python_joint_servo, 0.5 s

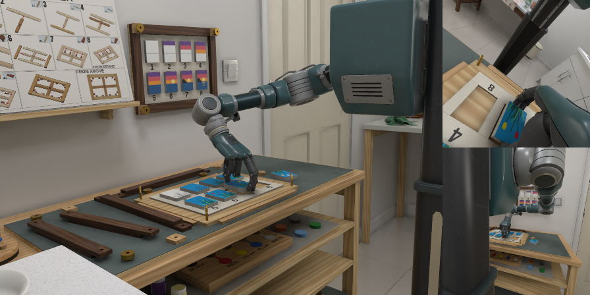R joints 70 8 -90 79 106 -95 -109, 396 86 48, 1 1 -100, -100 0 -1, 66, tips 15 7 125, 24 87 125, 6 87 126, -10 42 56, -22 42 51. Torso joints 701. Base. Camera -322 891 357, 68 -70 -19, -72 -69 -4
arm.servo_j([1.228, 0.147, -1.572, 1.386, 1.847, -1.659, -1.894])
arm.gripper.move(0.066)
arm.move_thumb(0.015, 0.007, 0.125)
arm.move_index(0.024, 0.087, 0.125)
arm.move_middle(0.006, 0.087, 0.126)
arm.move_ring(-0.010, 0.042, 0.056)
arm.move_little(-0.022, 0.042, 0.051)
torso.move(0.701)
base.move(0.000, 0.000, 0.000)

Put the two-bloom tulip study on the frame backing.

arm.servo_j([1.218, 0.149, -1.568, 1.371, 1.843, -1.656, -1.928])
arm.gripper.move(0.051)
arm.move_thumb(0.015, 0.019, 0.124)
arm.move_index(0.024, 0.081, 0.125)
arm.move_middle(0.006, 0.081, 0.125)
arm.move_ring(-0.010, 0.042, 0.057)
arm.move_little(-0.021, 0.042, 0.051)
